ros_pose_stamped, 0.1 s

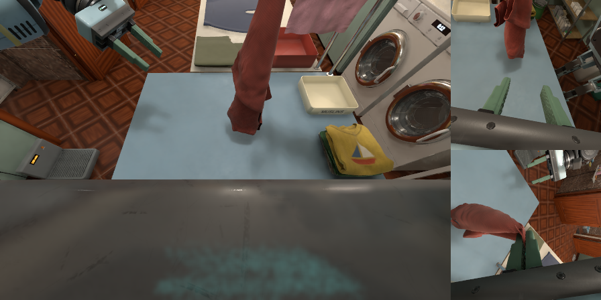R 514 -90 1271, 33 62 -71, 35 62 70, 3. L 536 185 1090, -26 -72 -65, -94 34 0, 50. Base. Head 0 63. Camera 165 0 1317, 45 0 -89, 0 -100 0
right_pose: {position: {x: 0.5137, y: -0.0895, z: 1.2711}, orientation: {x: 0.230, y: 0.896, z: 0.369, w: 0.087}}
right_gripper: {position: 0.0026}
left_pose: {position: {x: 0.5362, y: 0.1853, z: 1.0901}, orientation: {x: 0.522, y: -0.742, z: 0.241, w: 0.345}}
left_gripper: {position: 0.0496}
base: {forward: 0.0000, left: 0.0000, turn_left: 0.000}
head: {pan: -0.001, tilt: 1.101}

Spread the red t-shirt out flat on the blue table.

right_pose: {position: {x: 0.5096, y: -0.0874, z: 1.2699}, orientation: {x: 0.178, y: 0.908, z: 0.373, w: 0.066}}
right_gripper: {position: 0.0000}
left_pose: {position: {x: 0.5354, y: 0.1772, z: 1.0916}, orientation: {x: 0.508, y: -0.744, z: 0.244, w: 0.358}}
base: {forward: 0.0002, left: -0.0001, turn_left: 0.000}
